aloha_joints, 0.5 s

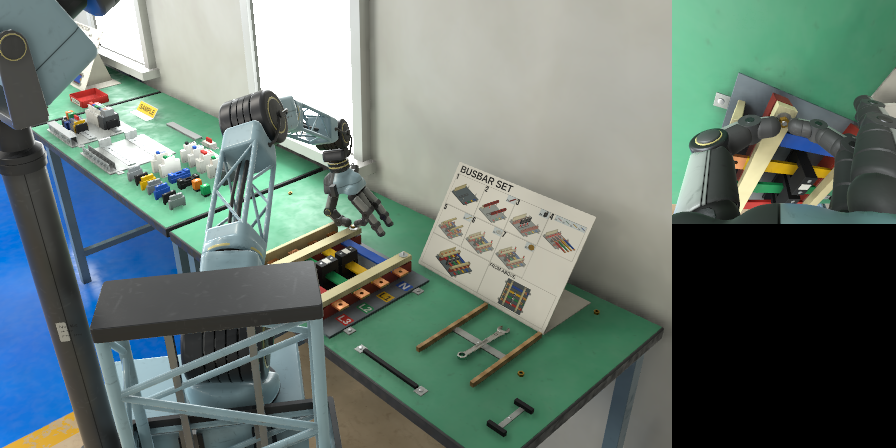R joints 8 60 -22 64 9 62 99, 841 -323 72, -12 -17 -98, -54 -82 21, 8, tips 0 -16 157, 30 99 175, 0 15 160, -30 100 175. Torso joints 481. Base. Camera -882 -93 1066, 86 -9 -49, -13 -99 -4
[0.132, 1.044, -0.391, 1.116, 0.152, 1.080, 1.732, 0.05, 0.000, -0.016, 0.157, 0.030, 0.099, 0.175, 0.000, 0.015, 0.160, -0.030, 0.100, 0.175, 0.481, 0.000, 0.000, 0.000]

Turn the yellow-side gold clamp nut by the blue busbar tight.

[0.249, 0.914, -0.150, 1.328, -0.061, 0.785, 0.936, 0.09, 0.000, -0.020, 0.157, 0.030, 0.102, 0.173, 0.000, 0.018, 0.160, -0.030, 0.103, 0.173, 0.480, 0.000, 0.000, -0.001]
